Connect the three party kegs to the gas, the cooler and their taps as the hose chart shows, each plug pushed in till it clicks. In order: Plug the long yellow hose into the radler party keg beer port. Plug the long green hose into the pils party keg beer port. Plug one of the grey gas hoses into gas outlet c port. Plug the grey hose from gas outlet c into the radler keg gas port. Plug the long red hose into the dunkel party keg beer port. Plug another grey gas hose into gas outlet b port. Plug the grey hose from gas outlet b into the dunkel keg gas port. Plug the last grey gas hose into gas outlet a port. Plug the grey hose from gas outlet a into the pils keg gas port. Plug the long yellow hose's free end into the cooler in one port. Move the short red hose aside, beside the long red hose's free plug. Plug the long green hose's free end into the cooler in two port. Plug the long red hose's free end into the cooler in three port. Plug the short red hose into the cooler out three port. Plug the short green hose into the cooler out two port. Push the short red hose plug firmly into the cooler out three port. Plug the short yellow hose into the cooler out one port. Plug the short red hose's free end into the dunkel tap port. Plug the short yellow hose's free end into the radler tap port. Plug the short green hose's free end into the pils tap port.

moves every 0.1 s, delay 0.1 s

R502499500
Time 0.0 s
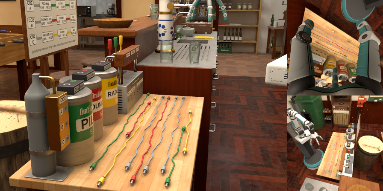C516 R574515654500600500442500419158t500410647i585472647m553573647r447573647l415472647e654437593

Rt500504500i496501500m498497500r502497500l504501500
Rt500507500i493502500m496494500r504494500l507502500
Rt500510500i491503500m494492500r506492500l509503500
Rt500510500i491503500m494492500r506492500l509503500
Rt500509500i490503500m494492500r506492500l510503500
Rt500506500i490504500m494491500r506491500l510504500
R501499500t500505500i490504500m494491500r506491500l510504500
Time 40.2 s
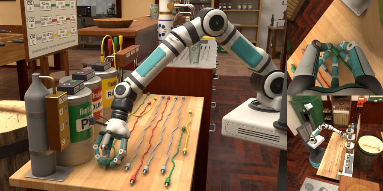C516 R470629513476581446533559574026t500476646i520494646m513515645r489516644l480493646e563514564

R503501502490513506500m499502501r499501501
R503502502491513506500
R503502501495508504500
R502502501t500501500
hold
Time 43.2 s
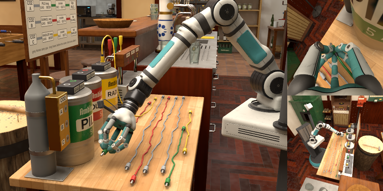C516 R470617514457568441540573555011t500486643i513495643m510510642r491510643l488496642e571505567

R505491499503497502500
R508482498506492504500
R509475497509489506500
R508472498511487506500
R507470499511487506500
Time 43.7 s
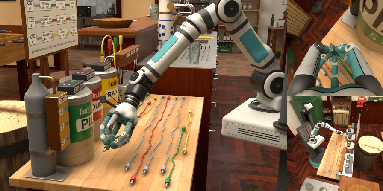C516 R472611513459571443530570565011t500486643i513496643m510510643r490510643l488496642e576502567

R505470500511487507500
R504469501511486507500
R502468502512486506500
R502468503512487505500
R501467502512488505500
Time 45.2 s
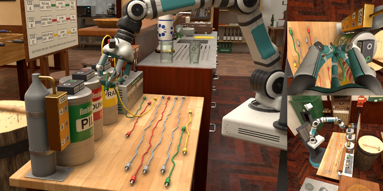C516 R470559520464591478458506591012t500486643i513496643m509510643r490510643l488496642e589495566

R484471511515490504500
R482474512516490505500
R479479514516491505500r510489491
R477483515516491505500l512505492
R474488517516491504500t500506497
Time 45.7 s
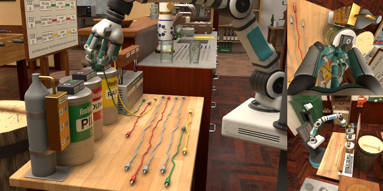C516 R460545526460591497443477579011t500486643i512496643m509510643r490510643l488496642e581500562

R472492518516491504500
R472496518514492505500
R475498516513493505500r510490491
R480501513511494504500t500508495i487504492m491490492l513504492
R484504510509495503500
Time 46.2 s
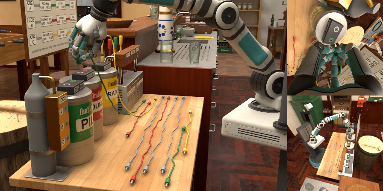C516 R444542536452587515434454559011t500486643i512496643m509510643r490510643l488496642e569509559

R491509507506497502500
R498513502t500508496
R502512500
R503508500
R502505500
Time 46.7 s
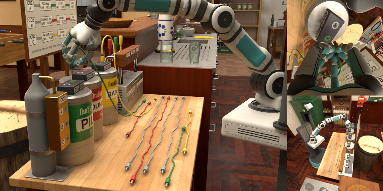C516 R439547539449584520433447552011t500486643i512496643m509510643r490510643l488496643e567511558

R502502500
hold
hold
hold
hold
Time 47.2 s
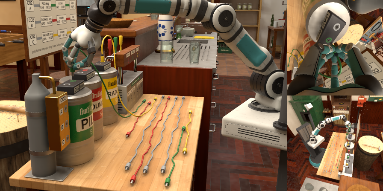C516 R439549539449584520433447552011t500486643i512496643m509510643r490510643l488496643e568510558

hold
hold
hold
hold
hold
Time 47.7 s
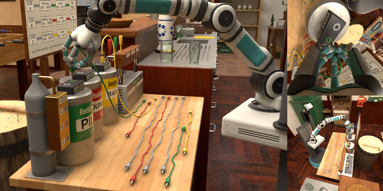C516 R439549539449584520433447552011t500486643i512496643m509510643r490510643l488496643e568510558

hold
hold
hold
hold
R502501501502498499500
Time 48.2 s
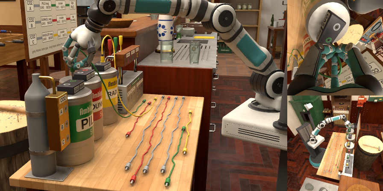C516 R439549539449584520433447552011t500486643i512496643m509510643r490510643l488496643e568510558

R502503501503495499500
R502505500504494499500
R502504500503495499500
R502504500502497499500
R502503501
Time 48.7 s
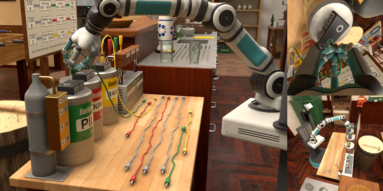C516 R440551539449584520428446544011t500486643i512496643m509510643r490510643l488496643e568510558

R502503501
R502502500
R501502500
R501501500
hold
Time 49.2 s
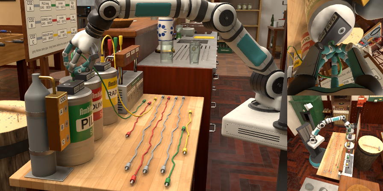C516 R440554539450584520428446543011t500486643i512496643m509510643r490510643l488496643e568510559

R502500500
R502499500
hold
hold
R502503500t500511494i484505490m489487490r513486489l516505490
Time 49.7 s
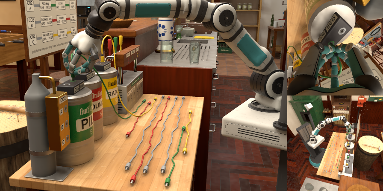C516 R440554539449584520428446543011t500486643i512496643m509510643r490510643l488496643e568510559

R501507501500499499500t500515491i478507485m485482485r516482484l522507485
R501510501499499498500t500515490i477507483m485481483r516481482l522507483
R501513501499500498500t500515490i477507483r517480482l523507483
R500512500m485481483
R501512500
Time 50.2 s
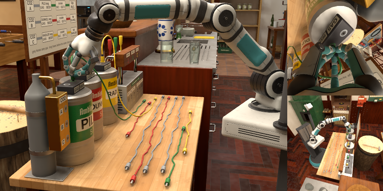C516 R439556539450584519427447543010t500488643i512497643m509510643r490510643l488497643e568510559

R501512500501500500500
R502513500501500502500
R503512499501500503500
R503512499502500502500
R502506500501500499500
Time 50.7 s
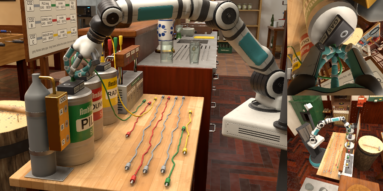C516 R440557539446582520430443542010t500489642i512497643m509511643r490511644l488497643e570508559

R501502500499500497500
R501498500499500496500
R501495500499500497500
R501495500
R502495500
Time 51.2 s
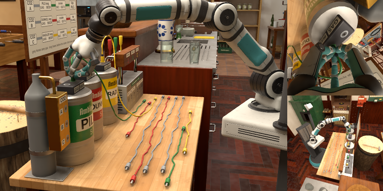C516 R440557539449584521428445542010t500488642i511497643m508510643r490510644l488497643e569510559

hold
hold
R502497500t500512492i480506485m486483485r515483484l520507485
Rt500502498i493502495m494494495r507494494l508502495
Rt500490503i508497502m504507502r498507501l492497502
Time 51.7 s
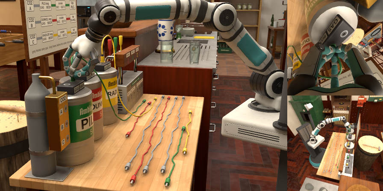C516 R439557539449584520428446542010t500488643i512496643m509510643r490510644l488496643e569510559

Rt500486504i514496504m507512504r494512503l486496504
R502498500t500485504i515496504m508513504r493514504l485496504
Rt500492502i510497502m505508502r493512503l491497502
Rt500498500i503499500r495509501
R501499501r497506501
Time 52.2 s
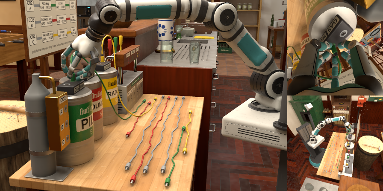C516 R440556539449584520428446542038t500472647i526492647m516522647r484522647l474492647e569509559

Rl501500500
Rr499502501
Rr500501500
R502498501501499500500t500499500i501500500l499500500
R502498501502497501500r500499500
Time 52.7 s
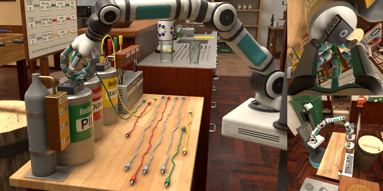C516 R439557539449584520428446543042t500473647i526492646m516522647r482526647l474491647e568510559

R503499500504496503500r500499500
R503499500505495503500r501499500
R503498500505495503500
R502499501505495503500r501499500
R502499501504496502500
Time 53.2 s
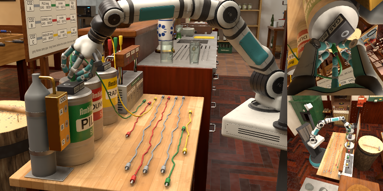C516 R440556539444580522427440533041t500472647i527492646m516522647r483524647l473491647e571507559

hold
Rr501499499
R502499500t500501500i499500500m499499500r502498499l502501500
Rt500505500i496501500m497496500r504496500l505502500
Rr503496500
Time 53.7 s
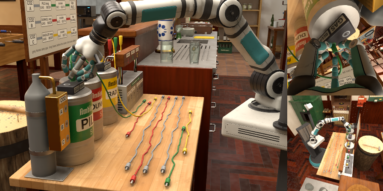C516 R440556539442578523427438528040t500472647i527492646m516522647r483522646l474491647e573506559

Rt500505500i496501500m497496500r503496500l505502500
Rt500505500i496501500m497495500r503496500l505502500
Rt500505500i496501500m497496500r503496500l505502500
Rt500505500i496501500m497495500r503496500l506502500
Rt500505500i496502500m497495500r503496500l506502500
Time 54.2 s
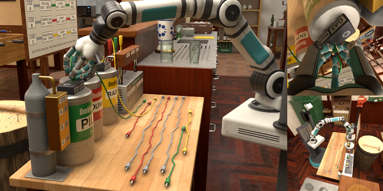C516 R440556539442578523427438528025t500480647i521493646m512516647r487517647l481494647e573506559

Rt500505500i496502500m496495500r503496500l506502500
Rt500505500i495502500m496495500r504496500l506502500
Rt500501500i495501500m499499499r504495500l506502499
Ri495501500r501499500l502500499
Rt500500499i495501500r501499499
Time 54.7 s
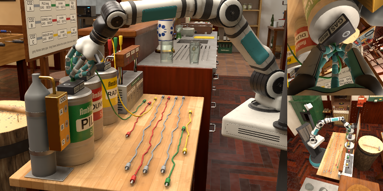C516 R440556539442578523427438528014t500485647i515495647m509512648r491512648l487496648e573506559

Rt500503498i497501498m496496497r504495497l506502497
Rt500509496i490503494m492489494r509489493l514504493
Rt500512494i485505490m489485490r512484489l519506489
hold
Ri486505491
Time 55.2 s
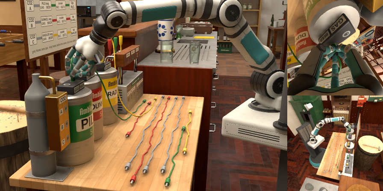C516 R440556539442578523427438528011t500487646i513496646m509511647r492511647l489496647e573506559

hold
hold
hold
hold
R501500500
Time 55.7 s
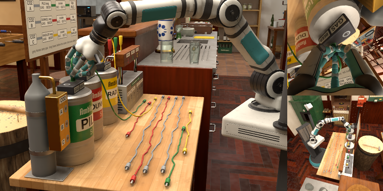C516 R440556539442578523427438528011t500487646i513496646m509511647r492510647l489496647e573506559

hold
Rt500510494i485505490m488486489r511485489l518506488
Rt500512493i483505489m487484488r513483487l520506487
Rt500513492i481506487m486483486r514482485l522507485
Rt500514492m485482486r514481485
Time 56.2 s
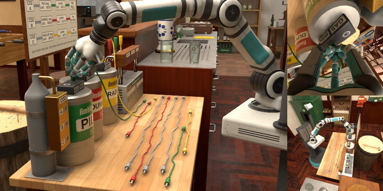C516 R440556539442578523427438528010t500488646i512496646m509511647r492510647l489496647e573506559

Rm485482485l523507484
Rt500515491i478507485m484480483r516479483l525508482
R501500501t500520486i472509478m480475476r520474476l531510475
R501500501499500499500t500521486i471509477m480474475r520473475l532510474
R501503501499500498500r520473474
